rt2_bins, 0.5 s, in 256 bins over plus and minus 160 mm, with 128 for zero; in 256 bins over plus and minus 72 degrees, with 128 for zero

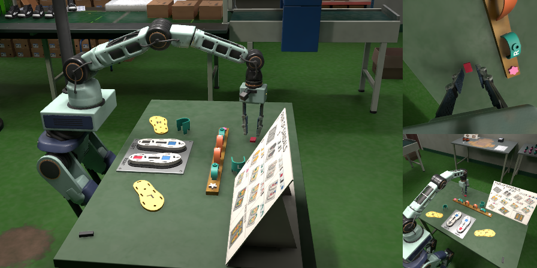R 697 -18 868, -1 0 -100, -99 15 1, 37. Base. Camera 719 -1611 1616, -12 89 -43, 99 13 -3

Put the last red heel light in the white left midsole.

0 130 127 125 128 128 130 187 128 128 128
